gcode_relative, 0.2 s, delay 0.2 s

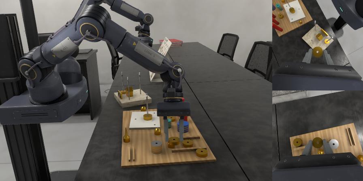R 571 -409 68, -4 -44 -90, -100 8 0, 37. L 458 241 225, -23 -37 -90, -86 52 1, 37. Base. Camera 480 -1149 483, -4 95 -31, 100 2 -6

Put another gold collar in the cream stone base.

T1 G91 G1 X-19.0 Y30.5 Z9.7 A-0.3 B0.2 C-8.4 S30.2
T2 G91 G1 X0.0 Y0.0 Z0.0 A0.0 B0.0 C0.0 S30.3
